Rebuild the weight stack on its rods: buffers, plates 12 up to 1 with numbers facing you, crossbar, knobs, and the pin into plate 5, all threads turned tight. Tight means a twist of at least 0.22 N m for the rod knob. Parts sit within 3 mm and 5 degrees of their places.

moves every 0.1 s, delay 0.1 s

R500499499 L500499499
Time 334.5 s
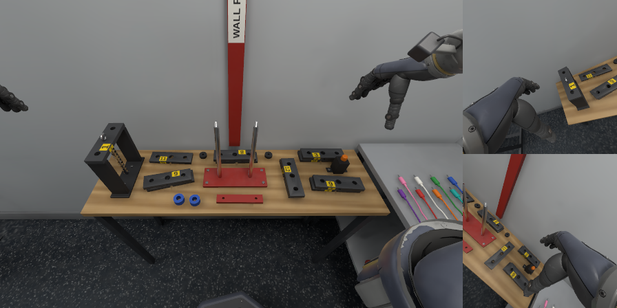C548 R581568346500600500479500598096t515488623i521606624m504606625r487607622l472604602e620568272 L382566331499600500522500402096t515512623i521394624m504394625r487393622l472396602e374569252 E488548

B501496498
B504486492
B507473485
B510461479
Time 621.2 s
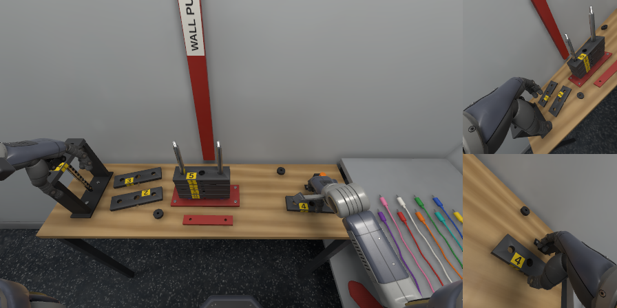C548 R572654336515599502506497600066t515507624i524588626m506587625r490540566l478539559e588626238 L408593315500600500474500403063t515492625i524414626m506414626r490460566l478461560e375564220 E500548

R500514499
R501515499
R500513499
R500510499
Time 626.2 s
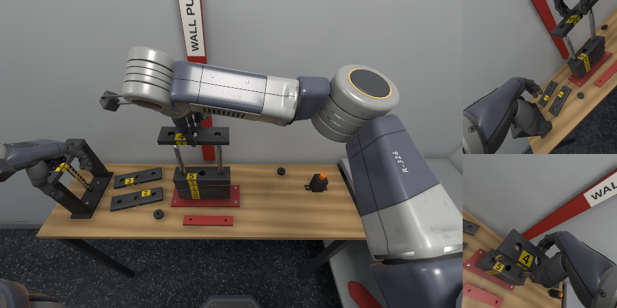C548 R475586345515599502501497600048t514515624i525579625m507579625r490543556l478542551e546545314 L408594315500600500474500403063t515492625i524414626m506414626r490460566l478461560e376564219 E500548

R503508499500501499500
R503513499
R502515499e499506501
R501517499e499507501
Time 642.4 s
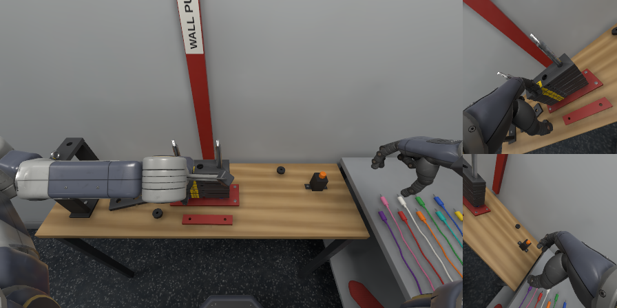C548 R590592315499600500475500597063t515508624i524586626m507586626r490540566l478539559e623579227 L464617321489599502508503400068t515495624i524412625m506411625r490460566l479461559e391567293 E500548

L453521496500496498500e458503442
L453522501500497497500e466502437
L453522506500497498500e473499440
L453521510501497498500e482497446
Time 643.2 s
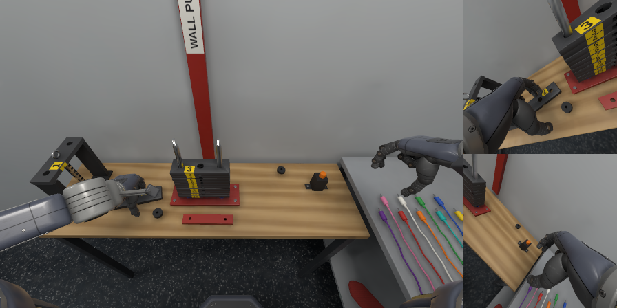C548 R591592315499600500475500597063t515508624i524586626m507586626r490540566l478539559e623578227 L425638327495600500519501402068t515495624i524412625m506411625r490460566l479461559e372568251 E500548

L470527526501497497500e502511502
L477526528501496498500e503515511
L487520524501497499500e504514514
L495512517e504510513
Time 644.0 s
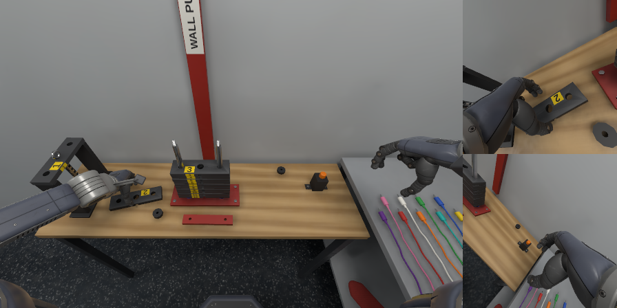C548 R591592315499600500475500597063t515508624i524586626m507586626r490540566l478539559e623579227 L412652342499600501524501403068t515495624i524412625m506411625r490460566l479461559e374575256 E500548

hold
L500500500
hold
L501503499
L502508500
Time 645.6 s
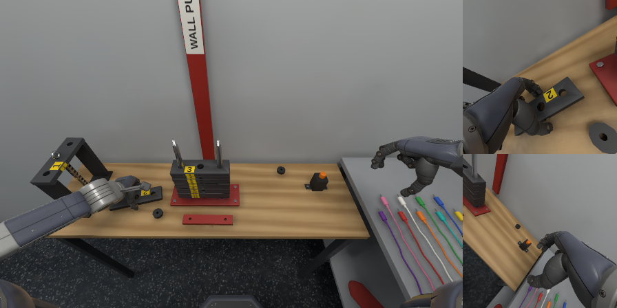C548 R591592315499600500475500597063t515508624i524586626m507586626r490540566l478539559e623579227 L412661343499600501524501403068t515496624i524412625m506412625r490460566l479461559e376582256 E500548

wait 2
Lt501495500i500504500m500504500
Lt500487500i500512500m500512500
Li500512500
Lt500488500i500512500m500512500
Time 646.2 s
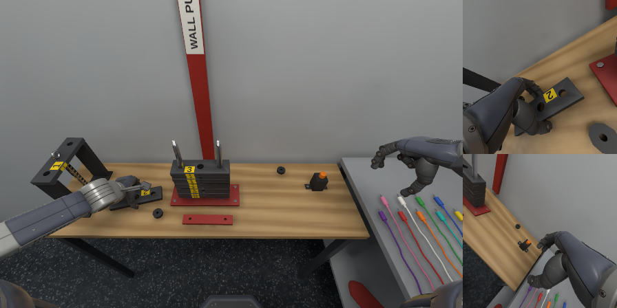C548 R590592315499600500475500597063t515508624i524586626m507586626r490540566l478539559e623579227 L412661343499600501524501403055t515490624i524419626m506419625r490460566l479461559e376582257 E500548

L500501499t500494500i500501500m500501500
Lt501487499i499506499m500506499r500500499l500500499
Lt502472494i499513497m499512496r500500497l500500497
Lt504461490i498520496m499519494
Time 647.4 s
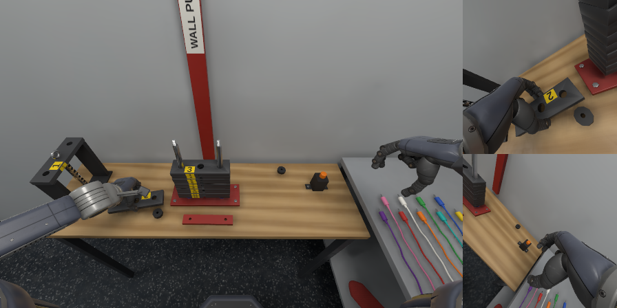C548 R591592315499600500475500597063t515508624i524586626m507586626r490540566l478539559e623578226 L419653333499600501515501401048t515486625i524423626m507422626r490459558l479460553e374576252 E500548

L531489458500513500500r500499498l500499499e499494481
L532489458500513500500e499494482
L534489459500514500500e500496485
L538490462500514499500e501500494
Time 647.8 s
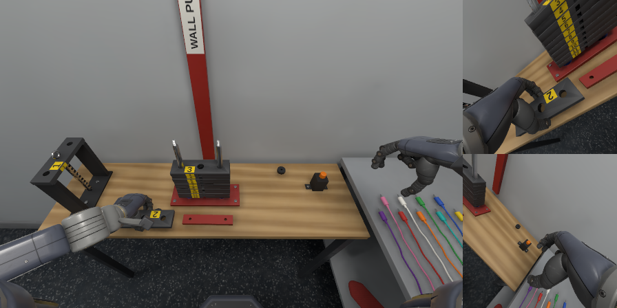C548 R591592315499600500475500597063t515508624i524586626m507586626r490540566l478539559e623578227 L433649315499600502496502400048t515486625i524423626m507422626r490458556l478459551e373575242 E500548

L542491466499515499500e502505504
L546493473499516500500e504513518
L549494479500516500500e507520530
L551495486500516500500e512526543
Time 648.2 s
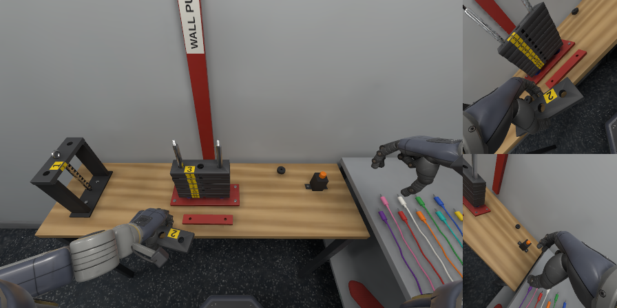C548 R591592315499600500475500597063t515508624i524586626m507586626r490540566l478539559e623578227 L455647301500600502470502405048t515486625i524423626m507422626r490458556l478459551e374581246 E500548

L553496493500516500500e518530552
L553497501499515499500e526530556
L552499507499514499500e532527554
L551500511500514500500e536522551
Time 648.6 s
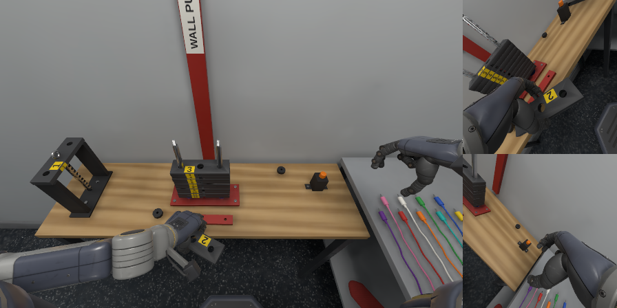C548 R591592315499600500475500597063t515508624i524586626m507586626r490540566l478539559e623578227 L475647301500600501451501413048t515486625i524423626m507423626r490458556l478459551e382591264 E500548

L551500514501513500500e539517548
L550500517501513499500e539511543
L549500518500513499500e539505539
L549500518500512499500e540501536
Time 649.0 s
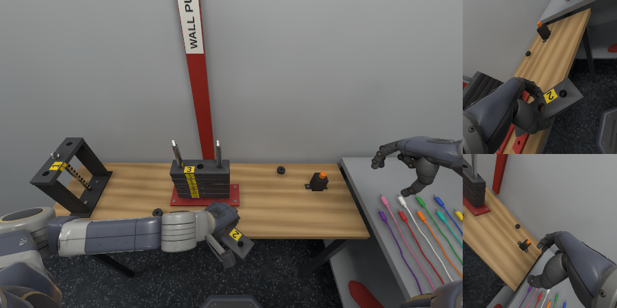C548 R590592315499600500475500597063t515508624i524586626m507586626r490540566l478539559e623578227 L500649309500600500432500426048t515486625i524423626m507423626r490458556l478459551e403600289 E500548

L549500518501512499500e541496533
L549500518501513499500e541492530
L549499519501513499500e541490527
L549499519501512498500e542488524
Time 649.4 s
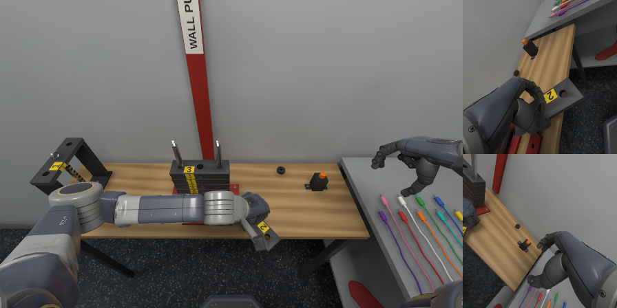C548 R590592315499600500475500597063t515508624i524586626m507586626r490540566l478539559e623578226 L523651316500600500419500441048t515486625i524423626m507422626r490458556l478459551e422598303 E500548

L549499519501512498500e543486521
L548499520501513499500e545485517
L548498520501513499500e546485513
L548498520501512498500e549486509
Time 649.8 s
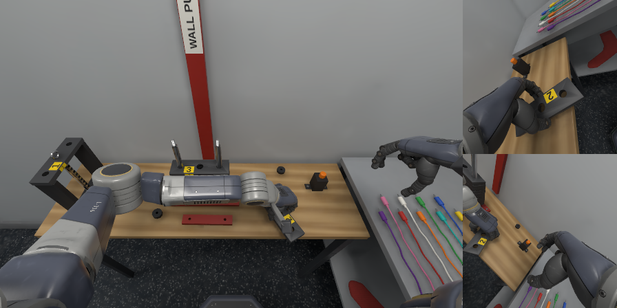C548 R590592315499600500475500597063t515508624i524586626m507586626r490540566l478539559e623578226 L545653324500600500409500458048t515486625i524423626m507422626r490458556l478459551e442592310 E500548

L546498520501511498500e548488504
L540500518501510498500
L531503515502508498500
L518508510502505499500
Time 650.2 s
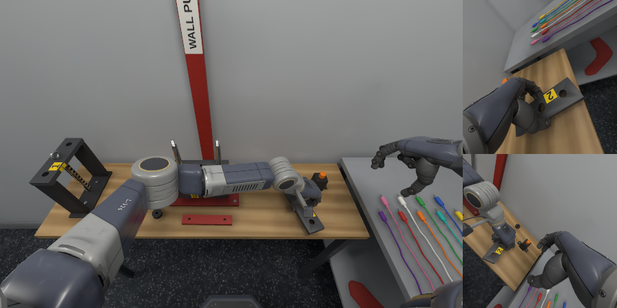C548 R590592315499600500475500597063t515508624i524586626m507586626r490540566l478539559e622578226 L563656330501600500404500473048t515486625i524423626m507422626r490458556l478459551e461590309 E500548

L507510506
L501508504501500499500
L499503502
L498499501
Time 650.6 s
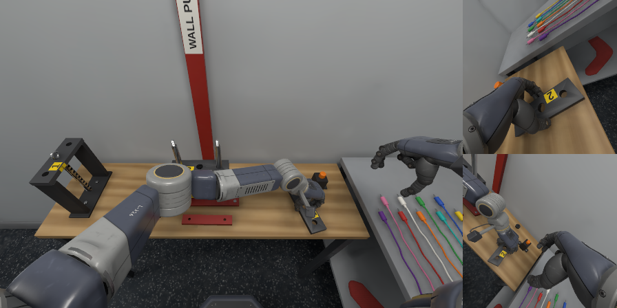C548 R590592315499600500475500597063t515508624i524586626m507586626r490540566l478539559e622578226 L565661332501600500403501475048t515486625i524423626m507422626r490458556l478459551e465593307 E500548

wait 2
Rt500498500i500502500m500503500 L498501500t502469493i499516497m499515496r500499500
Lt500489499i500505499m500505499
Rt500498500i500502500 Lt500501500i500499500m500499500r500501500
Lt500502500i500498500m500498500r500501500
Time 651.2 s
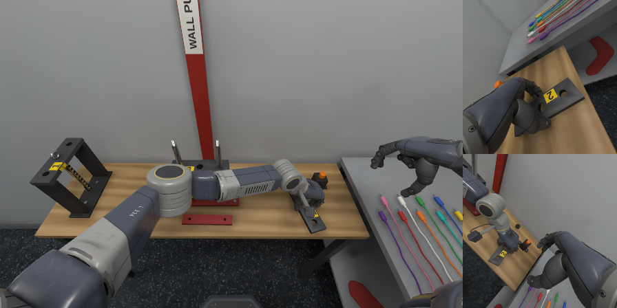C548 R590592315499600500475500597066t515506624i524587626m507588626r490540566l478539559e622578227 L565661333501600501403501475049t515486625i524422626m507422626r490457556l478459551e466593307 E500548

Lt500503500i499497500m500497500
Lt500504500i499496500m500496500
Lt500508500i500493500m500492500r500500503l500501501
Li500496500m500494500r500501504l501502505
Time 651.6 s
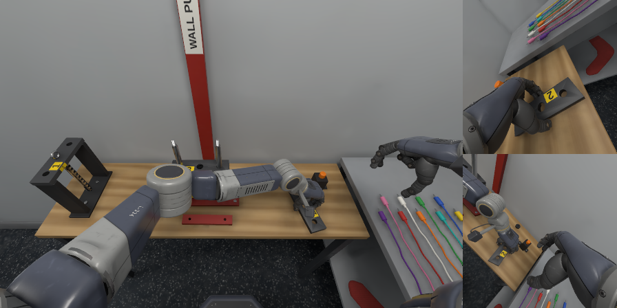C548 R590592315499600500475500597067t515506624i524588626m507589626r490540566l478539559e623578227 L565661333501600501403501475057t515490625i523417626m507417626r490458556l478459551e466593307 E500548

Lt500505499r500501507l501502505
Lt500500499m499500499r500501507l501501506
Lt500491500i500503500m499505499r500500504l500500503
Lt501480499i500508499m500511498r500499499l500499499
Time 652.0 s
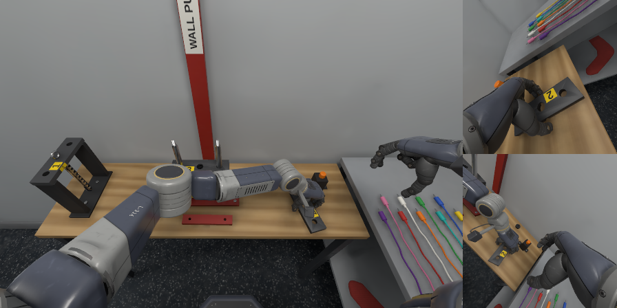C548 R590592315499600500475500597067t515506624i524588626m507589626r490540566l478539559e623578227 L565661333501600501403501475065t515494624i523415626m506414625r490460565l479461558e466593307 E500548

R499500499501499500500 L500498499t501475498i500511499m500511499r500500497
R496506501501494500500 L499490498t500504500i500497500m500496501r500500502l500500502
R493513503501489499500 L496479497500499499500t499508500i500494500m500494501r499500502l500501503e491490507
R490518505502486499500 L483473494500497500500t500509500i500494500m500494500e477487511
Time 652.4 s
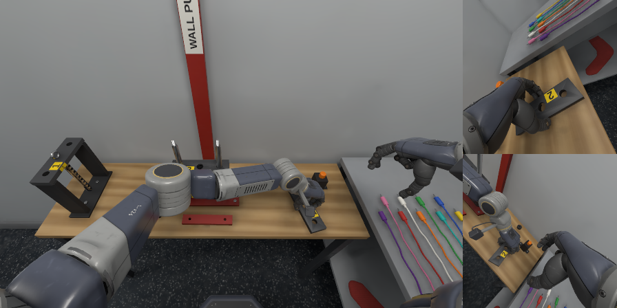C548 R589594315499600501468499595067t515506624i524588626m507589626r490540566l478539559e622580227 L565659332501600501403501475055t515487624i524417626m506417625r490460565l479461558e465592307 E500548

R489521505502484499500 L467474490500494500500t500504500i500498500m500498500r500500501e463488512
R488523505502482499500 L456477486500492500500t501500500
R489523506502482499500 L452479484500491500500t500499500i500501500m500501500
R489523506502482499500 L451480484500490501500
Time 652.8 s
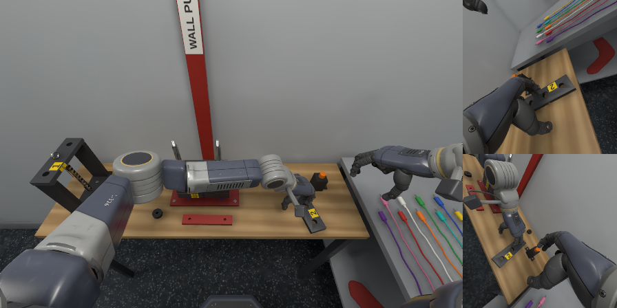C548 R585606319500600504443497582067t515506624i524588626m507589626r490540566l478539559e620589231 L547647327502600502407502463064t515493624i524414625m506414625r490459566l478461560e444588312 E500548

R490522505502483499500e496512509 L451481484499490501500e454496496
R490522505502483500500e497510509 L450481484499491501500e455495493
R489523505502482500500e496510511 L450481484499491501500e455496489
R489523506502482499500e496510513 L450481484499491501500e457496486
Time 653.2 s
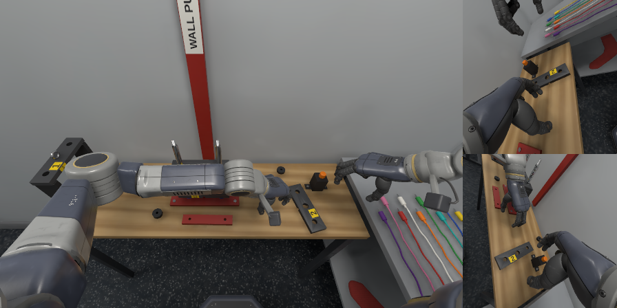C548 R581615321499600506425495566067t515506624i524588626m507589626r490540566l478539559e618593233 L528639322501600501413502452063t515493624i524414625m506414625r490459566l478461560e428586310 E500548

R489522506502483499500e497509514 L450481485500491501500e457495483
R490522506502483499500e497508514 L450481486500490501500e458493480
R490523505503482499500e496507515 L450480487499490501500e458491476
R490523505503482499500 L449480489499491501500e458488472
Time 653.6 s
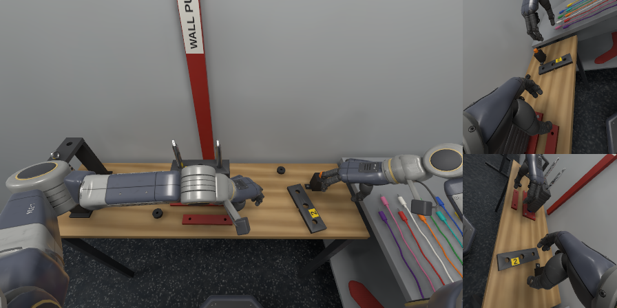C548 R576627325498600509408495540067t515506624i524588626m507589626r490540566l478539559e616598241 L504629315501600501422502437063t515493624i524414625m506414625r490459566l478461560e404584299 E500548

R490522506502483499500 L449480491500491501500
R490522506502483499500 L449480492500491501500
R489523506502482499500 L449480494499490501500
R489523506502482499500 L448480495499490501500e463481450
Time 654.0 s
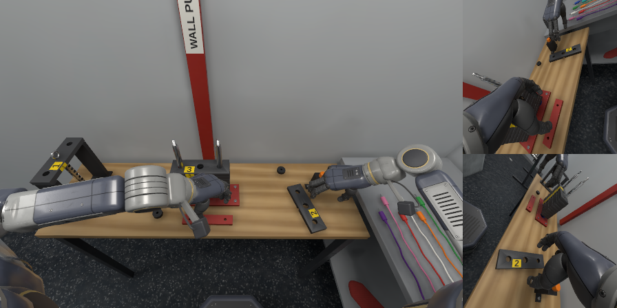C548 R572636328497599511402495517067t515506624i524588626m507589626r490540566l478539559e615600246 L484622312501600501431501428063t515493624i524414625m506414625r490459566l478461560e390580287 E500548

R490522506502483499500 L448480497499491500500
R490522505502483499500 L449480499500491500500
R490522505502483499500 L450479500500491500500
R492519505502485499500e496499520 L450479501500491501500
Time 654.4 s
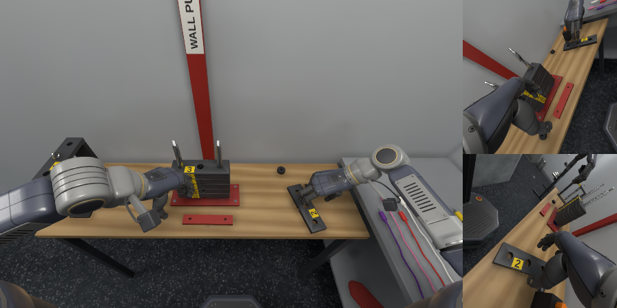C548 R568647331495599513401496489067t515506624i524588626m507589626r490540566l478539559e613602256 L462613311500600501442501419063t515493624i524414625m506414625r490459566l478461560e375573262 E500548

R494515504502488500500e497498516 L450480503500490501500e494489448
R497508502501494500500 L450480504499490500500e498491454
L449480503499491500500e502496460
L449480503500491500500e504497466
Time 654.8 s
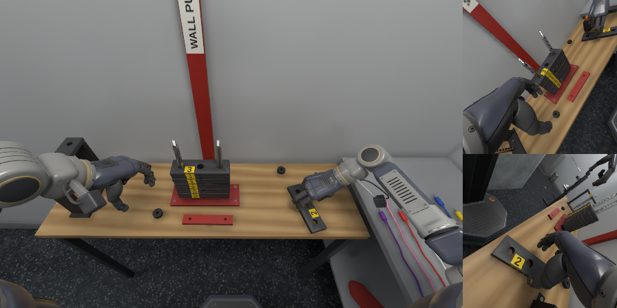C548 R565652332493599514403497475067t515506624i524588626m507589626r490540566l478539559e611602262 L436603313500600500456500410063t515493624i524414625m506414625r490459566l478461560e372569233 E500548

L450480503500490500500e504495472
L451480503500490501500e504495481
L454482503500491501500e503496485
L465486502500494500500e502503494
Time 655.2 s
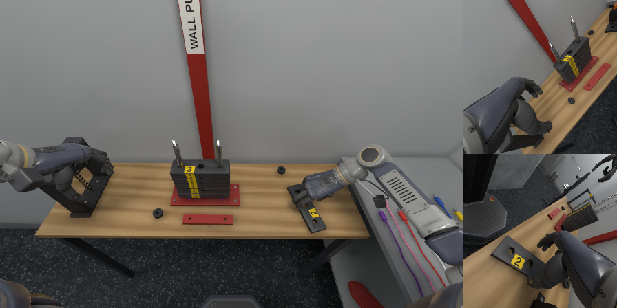C548 R566652332493599514403497475067t515506624i524588626m507589626r490540566l478539559e611602262 L415594315500600500470500405063t515493624i524414625m506414625r490459566l478461560e374568223 E500548

L477490501500496500500e501509503
L488495500e500509503
hold
hold
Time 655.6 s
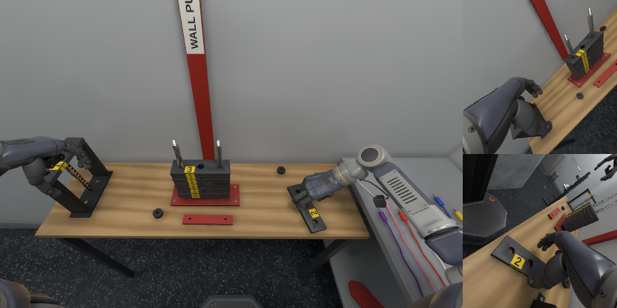C548 R566652332493599514403497475067t515506624i524588626m507589626r490540566l478539559e611602262 L408592315500600500473500404063t515493624i524414625m506414625r490459566l478461560e375571223 E500548

hold
hold
R501505500500499500500
R501511501
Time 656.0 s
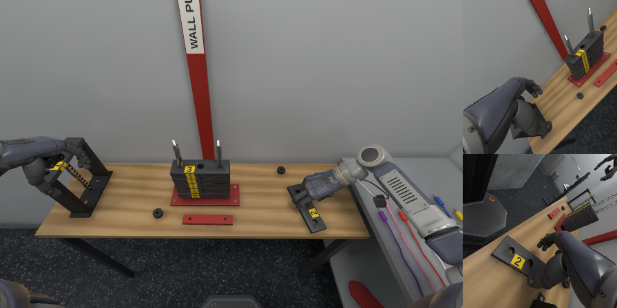C548 R566653333493599514403497475067t515506624i524588626m507589626r490540566l478539559e611602262 L408592315500600500473500404063t515493624i524414625m506414625r490459566l478461560e375571223 E500548

R501514501
R501514500
R500513499
R500511499
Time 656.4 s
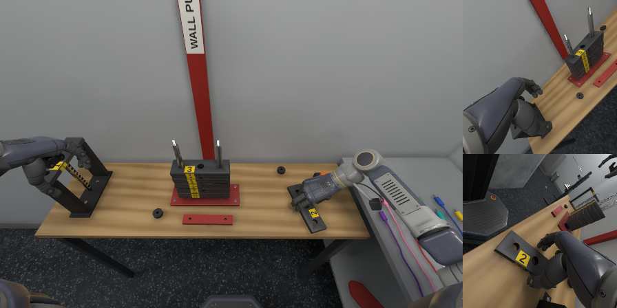C548 R566658333493599513403497475067t515506624i524588626m507589626r490540566l478539559e610604262 L408592315500600500473500404063t515493624i524414625m506414625r490459566l478461560e375570223 E500548

R500506499
hold
hold
Rt500504500i500497500m500496500
Rt500512500i500489500m500488500
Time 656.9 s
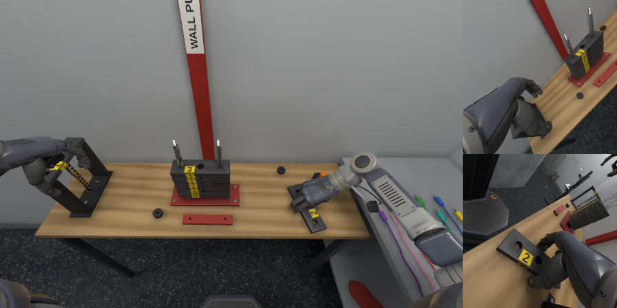C548 R566661333493599514403497475068t515505624i524588626m507588626r490540566l478539559e609605262 L408592315500600500473500404063t515493624i524414625m506414625r490459566l478461560e375571223 E500548

Rt500512500i500489500m500488500
Rt500511500i500488500m500488500
Rt501504500i499497500m500496499
Rt502519497i499491499m499490497r500500498l501501498
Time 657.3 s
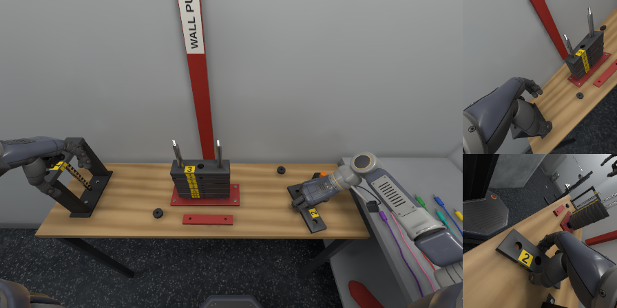C548 R566661333493599514403497475051t515513625i524579626m507579627r490540566l478539559e609605262 L408592315500600500473500404063t515493624i524414625m506414625r490459566l478461560e375571223 E500548

Rt503534492i498485497m499484495r500500497
Rt503538489i498482496m499481494r500500497l501500497
R501499500t503539488i498478495m499478493r500500497l500500498
R501494500r500500497l500500498
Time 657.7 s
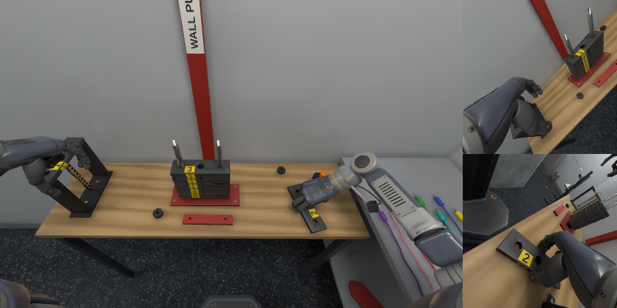C548 R566661333493599514403497475049t515515624i523579626m506579626r490540564l479539557e609605262 L408592315500600500473500404063t515493624i524414625m506414625r490459566l478461560e375570223 E500548

R500486499r500500497l501501498
R495473499501503501500r500500497l501501498e507491498
R488462498501506500500
R479456496500511500500r500501497l500500498
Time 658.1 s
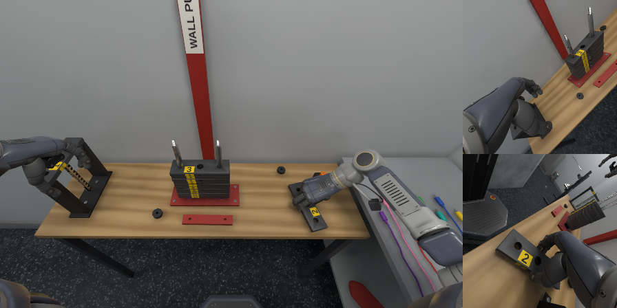C548 R565656333493599514403497476048t515515625i523579626m506579626r490540560l479540554e610603261 L408592315500600500473500404063t515493624i524414625m506414625r490459566l478461560e374570223 E500548

R471458496500516500500
R469462496500519500500
R468463496500519501500m500479493r500501499l500501499e503496499
R468463496500519501500e503493504
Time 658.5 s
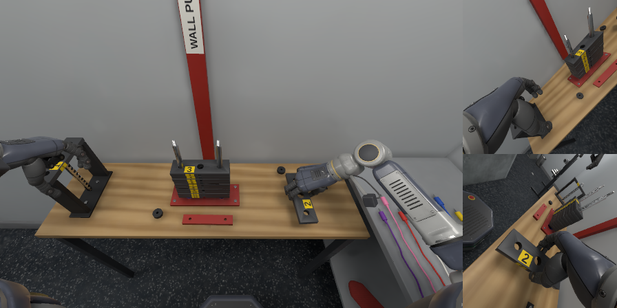C548 R552637332498599515400498502048t515515625i523579626m506579626r490541557l479540552e612601260 L408592315500600500473500404063t515493624i524414625m506414625r490459566l478461560e375570223 E500548

R468463496500519500500e503491510
R468463496500519500500i498479496r499501499l500501499e502489517
R468463496500519501500e501486522
R468463496500519501500e499483528
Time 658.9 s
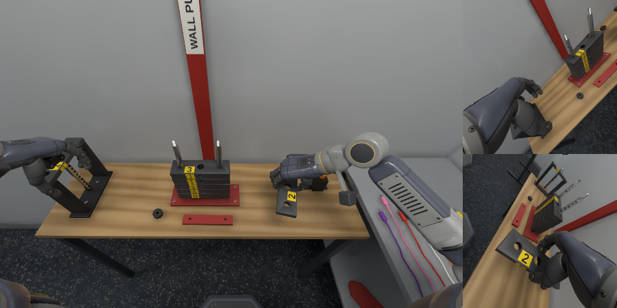C548 R538622331502599515405498530048t515515625i524579626m507579626r490542556l478542551e613596266 L408592315500600500473500404063t515493624i524414625m506414625r490459566l478461560e375571223 E500548

R468463497500519501500e494481535
R469464496500519500500e491476540
R469464496500519500500e486472544
R468465497500519500500e477470548
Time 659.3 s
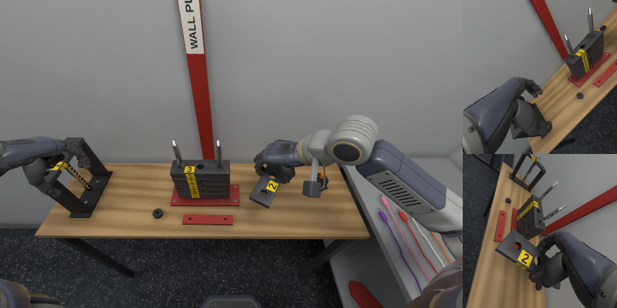C548 R526609330506599514415497553048t515515625i524579626m507579626r490542556l478542551e610589279 L408592315500600500473500404063t515493624i524414625m506414625r490459566l478461560e375571223 E500548

R468466499500519500500e471467548
R468469501500519500500e465465545
R468472503500519500500e459463540
R468474504500519501500
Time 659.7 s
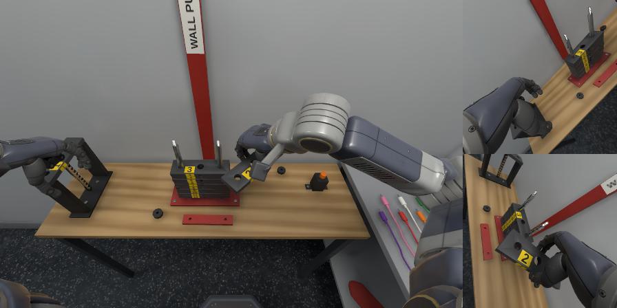C548 R512596330510599512434498575048t515515625i524578626m507579626r490542556l478542551e598575299 L408592315500600500473500404063t515493624i524414625m506414625r490459566l478461560e375571223 E500548

R468476506501519501500
R468480508501519500500
R468483510500519500500e450474517
R468486513500519500500e455470511
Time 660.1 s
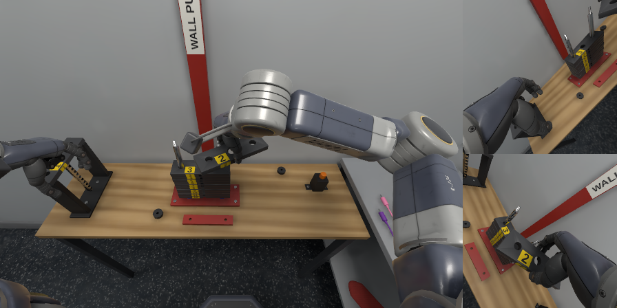C548 R498587333513599509458497591048t515515625i524579626m507579626r490542556l478542551e577562312 L408592315500600500473500404063t515493624i524414625m506414625r490459566l478461560e375571223 E500548

R468489515501519500500e454471506
R468493518501518500500e455481503
R470497519500517501500e456492501
R478498515500513501500e466496499
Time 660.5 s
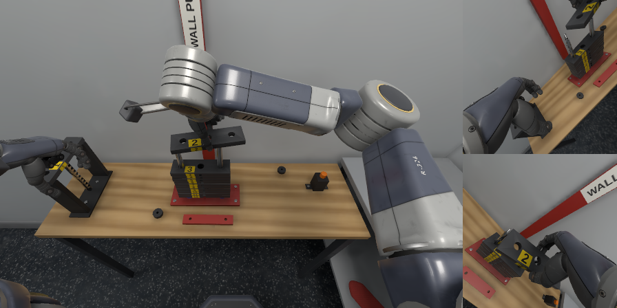C548 R481583341515599504489498599048t515515625i524579626m507579626r490542556l478542551e551550316 L408592315500600500473500404063t515493624i524414625m506414625r490459566l478461560e375570223 E500548

R486499510501508500500e477499499
R494498505501504500500e488499499
Rt501539487r500501500e496498499
hold
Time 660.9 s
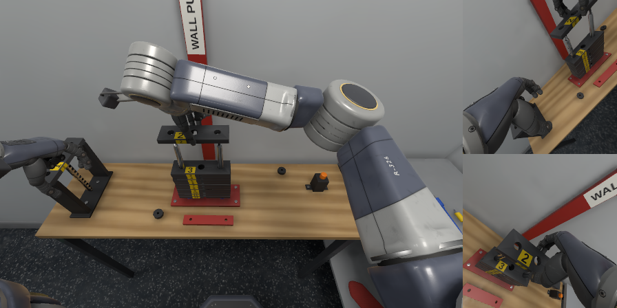C548 R476585345515599502500497600048t515515625i524579626m507579626r490542556l478542551e545551315 L409592315500600500473500404063t515493624i524414625m506414625r490459566l478461560e375571222 E500548

hold
hold
hold
hold
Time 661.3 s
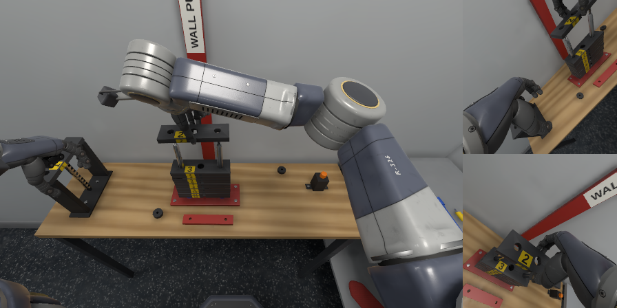C548 R476584345515599503500497600048t513515624i524578626m507579626r490543556l478542551e545550315 L409592315500600500473500404063t515493624i524414625m506414625r490459566l478461560e375570223 E500548

hold
R503496498
hold
Rt504539488
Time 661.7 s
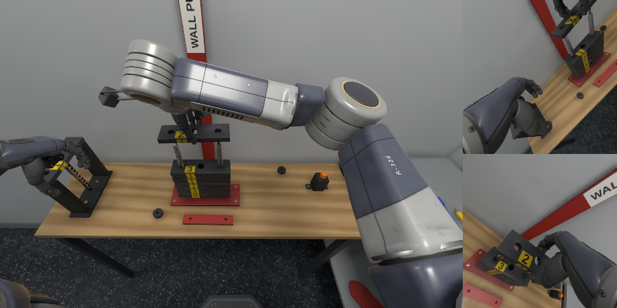C548 R476584345515599503500497600048t513515624i524578626m507579626r490543556l478542551e546550315 L409592315500600500473500404063t515493624i524414625m506414625r490459566l478461560e375570223 E500548

hold
hold
R502498497500501502500
R502501497500502503500
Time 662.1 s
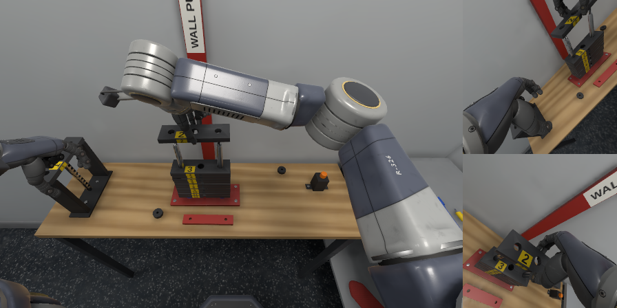C548 R476584345514599502501497600048t514515624i524578626m507579626r490543556l478542551e546550315 L409592315500600500473500404063t515493624i524414625m506414625r490459566l478461560e375570223 E500548

R502508498500502502500e503503501
R502513499
R501515499
R501516498
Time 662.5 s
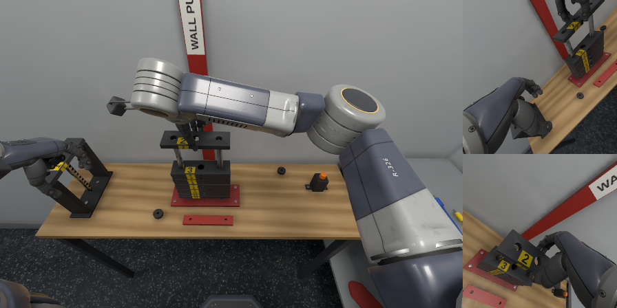C548 R476592345512599502503498600048t514515624i524578626m507579626r490543556l478542551e547554316 L409593315500600500473500404063t515493624i524414625m506414625r490459566l478461560e375571222 E500548

R501517498
R501520498
R501527498e502513501
R501533498e503515500
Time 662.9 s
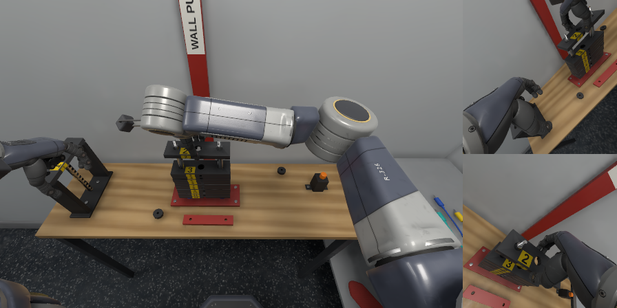C548 R476603345512599502503497600048t514515624i524578626m507579626r490543556l478542551e548561316 L409593315500600500473500404063t515493624i524414625m506414625r490459566l478461560e375571222 E500548

R501530498e501517499
R501522499e499514499
R501514498e501506500
R501508498
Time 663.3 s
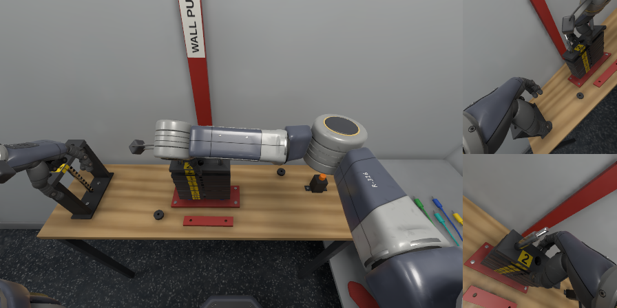C548 R476616345512599502503498600048t514515624i524578626m507579626r490543556l478542551e549567316 L409593315500600500473500404063t515493624i524414625m506414625r490459566l478461560e375571222 E500548

hold
R501497499
hold
hold
